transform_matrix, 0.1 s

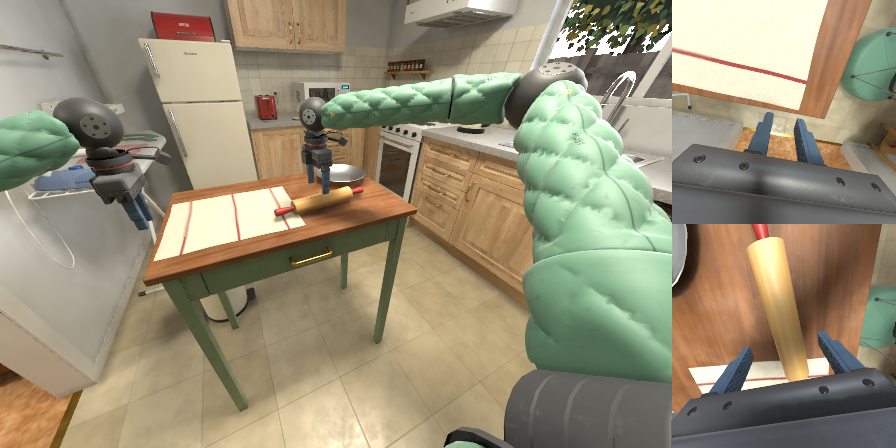R 796 -267 945, 0 0 -100, -99 -14 0, 90. L 734 190 958, 0 0 -100, -100 1 0, 30. Base. Camera 144 -37 1240, 76 -34 -55, -41 -91 0
right matrix: 0.137 -0.991 -0.001 0.796 -0.991 -0.137 -0.001 -0.267 0.001 0.001 -1.000 0.945; gripper: 0.090
left matrix: -0.010 -1.000 0.000 0.734 -1.000 0.010 -0.004 0.190 0.004 0.000 -1.000 0.958; gripper: 0.030
base: 0.000 0.000 0.000

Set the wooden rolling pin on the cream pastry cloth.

right matrix: 0.150 -0.989 -0.002 0.794 -0.989 -0.150 -0.002 -0.282 0.001 0.002 -1.000 0.946
left matrix: -0.010 -1.000 -0.001 0.734 -1.000 0.010 -0.005 0.190 0.005 0.001 -1.000 0.957
